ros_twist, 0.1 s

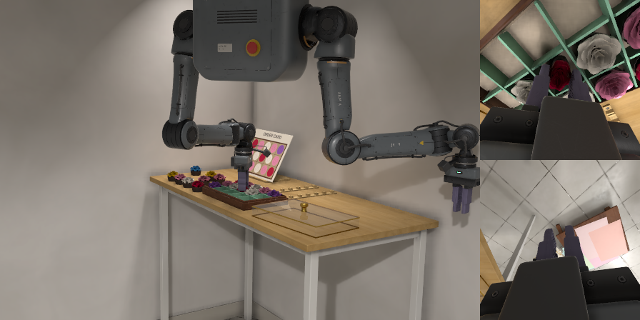R 201 -590 886, 0 0 -100, -28 -96 0, 16. L 331 223 828, 0 0 -100, 95 30 0, 30. Base. Camera -1572 -919 1299, 84 51 -16, 52 -85 1

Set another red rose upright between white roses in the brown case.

right_twist: {linear: {x: 0.000, y: 0.000, z: 0.000}, angular: {x: 0.00, y: 0.00, z: 0.00}}
right_gripper: {position: 0.016}
left_twist: {linear: {x: 0.000, y: 0.000, z: 0.000}, angular: {x: 0.00, y: 0.00, z: 0.00}}
left_gripper: {position: 0.060}
cmd_vel: {linear: {x: 0.000, y: 0.000}, angular: {z: 0.00}}
